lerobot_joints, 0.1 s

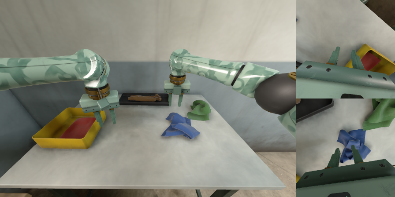R joints 120 16 -98 60 141 -118 -89, 644 -137 954, 0 -5 -100, -14 -99 5, 36. L joints 130 37 -101 105 144 -108 118, 507 157 964, 0 0 -100, -30 95 0, 36. Torso joints 188. Base. Head 0 32. Camera 227 0 1242, 85 0 -52, 0 -100 0
{"right_j1.pos": 119.9, "right_j2.pos": 16.4, "right_j3.pos": -97.6, "right_j4.pos": 60.2, "right_j5.pos": 141.3, "right_j6.pos": -118.2, "right_j7.pos": -88.6, "right_grip.pos": 32, "left_j1.pos": 130.1, "left_j2.pos": 37.3, "left_j3.pos": -101.3, "left_j4.pos": 105.0, "left_j5.pos": 143.9, "left_j6.pos": -108.0, "left_j7.pos": 117.7, "left_grip.pos": 33, "t1.pos": 188.4, "forward.pos": 0.0, "left.pos": 0.0, "turn_left.pos": 0.0, "pan.pos": 0.0, "tilt.pos": 31.6}

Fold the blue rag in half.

{"right_j1.pos": 117.9, "right_j2.pos": 13.1, "right_j3.pos": -95.9, "right_j4.pos": 57.1, "right_j5.pos": 138.9, "right_j6.pos": -118.6, "right_j7.pos": -94.6, "right_grip.pos": 32, "left_j1.pos": 130.7, "left_j2.pos": 36.3, "left_j3.pos": -101.8, "left_j4.pos": 107.0, "left_j5.pos": 143.7, "left_j6.pos": -106.4, "left_j7.pos": 121.3, "left_grip.pos": 33, "t1.pos": 188.4, "forward.pos": 0.2, "left.pos": 0.0, "turn_left.pos": 0.0, "pan.pos": -0.1, "tilt.pos": 31.6}
